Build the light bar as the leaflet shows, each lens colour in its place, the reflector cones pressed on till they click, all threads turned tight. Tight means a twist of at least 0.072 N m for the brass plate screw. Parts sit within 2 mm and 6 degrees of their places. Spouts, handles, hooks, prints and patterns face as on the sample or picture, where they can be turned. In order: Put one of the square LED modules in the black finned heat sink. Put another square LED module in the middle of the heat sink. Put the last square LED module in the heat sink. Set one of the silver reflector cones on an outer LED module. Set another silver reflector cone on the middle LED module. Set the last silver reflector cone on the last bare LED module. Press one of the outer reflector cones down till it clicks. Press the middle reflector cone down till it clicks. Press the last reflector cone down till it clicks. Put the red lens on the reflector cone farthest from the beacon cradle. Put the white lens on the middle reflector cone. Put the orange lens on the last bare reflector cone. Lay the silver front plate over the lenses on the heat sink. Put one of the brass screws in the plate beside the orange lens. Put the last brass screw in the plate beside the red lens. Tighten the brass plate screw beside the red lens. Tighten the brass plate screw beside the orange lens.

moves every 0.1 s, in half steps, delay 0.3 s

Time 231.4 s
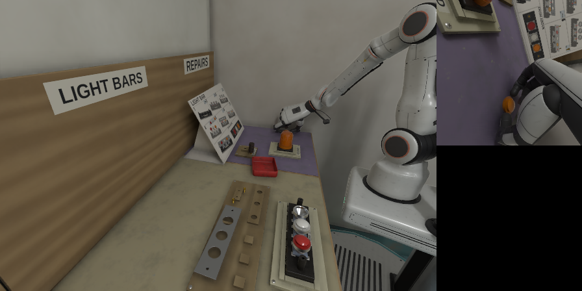C527 R596615523497586550400500494025t523534655i524599656m509562605r486557594l470555585e654489424

hold
hold
hold
hold
R500498497
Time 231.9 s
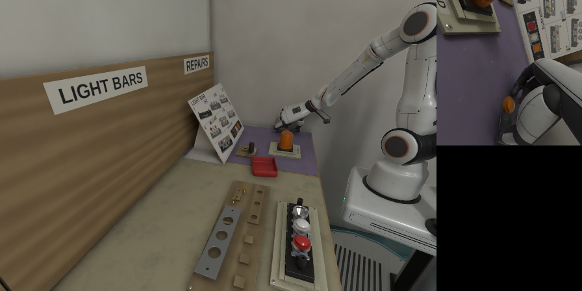C527 R596615522497586550400500494024t524535655i523599657m509562605r486557594l470555585e654489424

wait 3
Rt501505500i501495500
hold
Ri501495500
Rt500502500i501495500
Rt500502500i500498500
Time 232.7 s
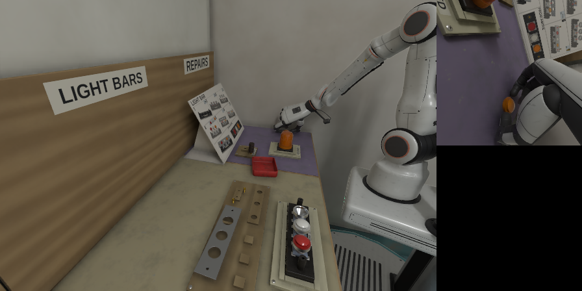C527 R596615522497586550400500494022t524536655i524598657m509562605r486557594l470555585e654489423

Rt499499499i500498499l500500499
Rt500501499i500497498m500500496r500501496l500500497
Rt500501499m500499495r500500496l501500496
Rt500504499i500496499m500500495r500500496l501501496
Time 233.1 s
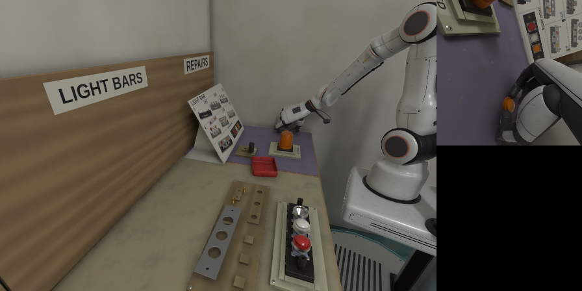C527 R596615522497586550400500494016t524539655i525593657m509562605r486557594l470555585e654488423

Rm500500495r500500496l501501496
Rm500500496r500501496
Rt501504499m500500496r500501496l500501497
Ri501496499m500500496r500501496l500501497
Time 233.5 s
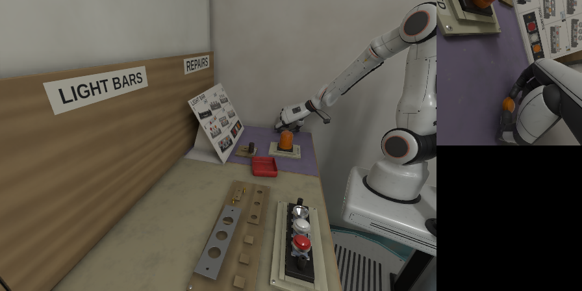C527 R596615522497586550400500494016t524539654i524591656m509561600r486557590l470556581e654488423

R500492497m500501496l500501497
R498476496r500501497l500501498
R492450490
R486424482t500505499i500496499m500501499r499502499
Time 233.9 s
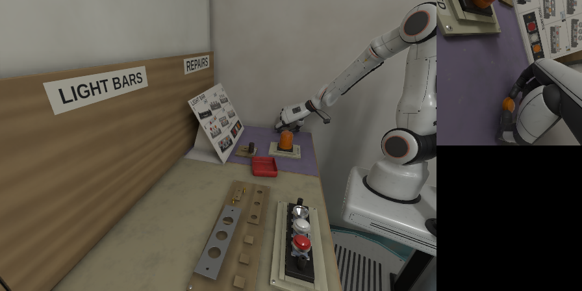C527 R596615522497586550400500494016t524539654i524591656m509561595r486558584l470557576e654488423

R472410472
R456412462499500501500
R441418455
R435426449
